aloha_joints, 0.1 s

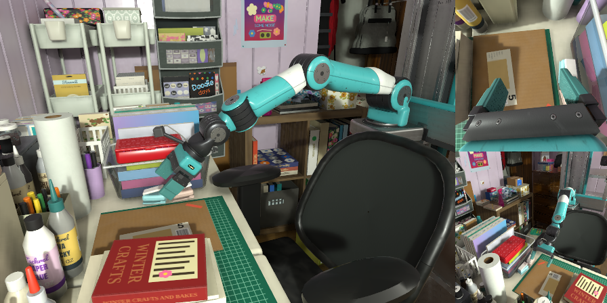R joints -13 69 51 12 15 0, 975 24 107, 71 -3 -70, 6 -99 10, 94. Torso joints 614. Camera 981 772 458, -21 -91 -35, -97 23 -2
[-0.234, 1.207, 0.894, 0.204, 0.263, -0.001, 1.00, 0.614]

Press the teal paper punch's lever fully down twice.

[-0.208, 1.241, 0.845, 0.186, 0.275, -0.017, 1.00, 0.614]
